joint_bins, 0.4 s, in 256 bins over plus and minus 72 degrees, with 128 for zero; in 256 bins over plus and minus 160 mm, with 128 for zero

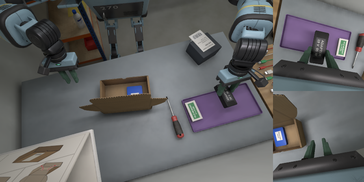R joints 145 47 -100 111 -89 82 -116, 536 -212 151, 33 0 -94, 1 -100 0, 24. L joints 135 58 -99 83 85 -77 36, 633 434 105, 34 6 -94, 19 -98 1, 46. Torso joints 352. Base. Camera 801 62 703, -32 -1 -95, 8 100 -4

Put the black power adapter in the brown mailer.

128 128 128 128 128 128 128 56 131 123 129 151 126 123 153 64 130 128 128 128
